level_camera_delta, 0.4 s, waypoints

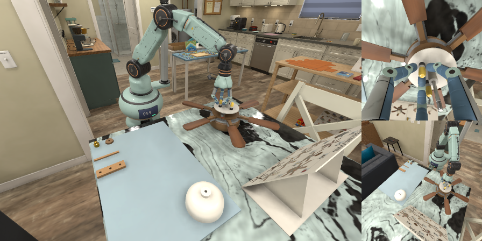R 219 422 793, 1 100 0, 97 -1 26, 22, tips 0 -19 147, 17 10 146, -16 10 146. Base. Camera 574, 0 57 82, 100 0 0

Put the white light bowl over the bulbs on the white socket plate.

R500478500500500500561t500464500i531518500m469518500 B500500500
